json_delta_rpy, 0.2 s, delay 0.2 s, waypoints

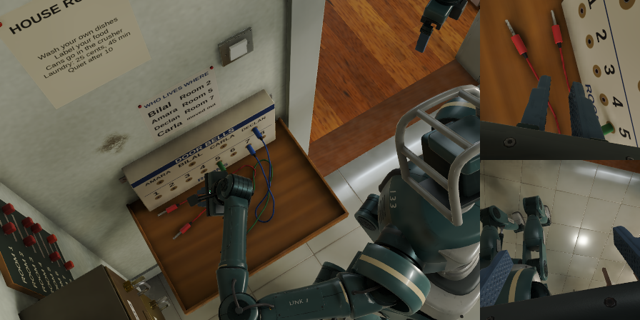R 247 -335 437, 0 0 -100, 0 -100 0, 110. L 550 242 135, 53 14 -84, 59 -77 24, 22. Base. Camera 108 535 1536, 28 -29 -92, -82 -57 -7

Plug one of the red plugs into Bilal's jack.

{"right": {"position": {"x": 0.1, "y": -0.2, "z": -0.9}}, "left": {"position": {"x": 64.9, "y": 33.3, "z": -50.8}, "rotation": {"roll": -6.6, "pitch": 0.6, "yaw": 20.5}}, "base": {"forward": 0.3, "left": -0.2, "turn_left": 0.0}}
